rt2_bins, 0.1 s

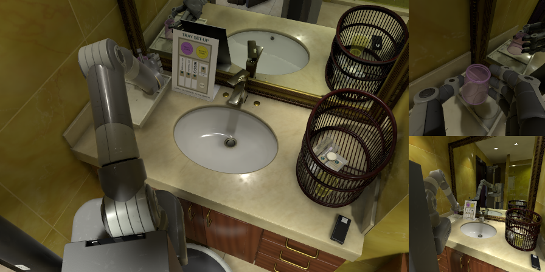R 882 11 147, 87 17 -47, 19 -98 1, 52, tips 0 -38 175, 30 34 178, 0 37 178, -30 37 178. Base. Camera -277 -169 1184, 57 -3 -82, -12 -99 -5

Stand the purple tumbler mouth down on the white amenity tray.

0 137 135 120 129 124 128 193 128 128 128 128 128 128 128 128 128 128 128 128 128 128 128
